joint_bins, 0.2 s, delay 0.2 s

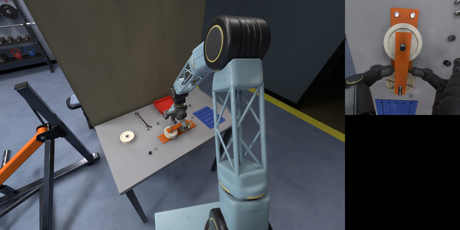R joints 4 33 11 110 -9 39 -13, 678 53 55, -1 0 -100, 90 43 -1, 42, tips 0 -34 158, 30 125 157, 0 31 160, -30 125 157. Torso joints 483. Camera 22 191 789, 72 -11 -69, -15 -99 0

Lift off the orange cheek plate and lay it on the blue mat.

128 128 128 128 128 128 128 59 128 132 128 128 128 128 128 125 128 128 128 128 128
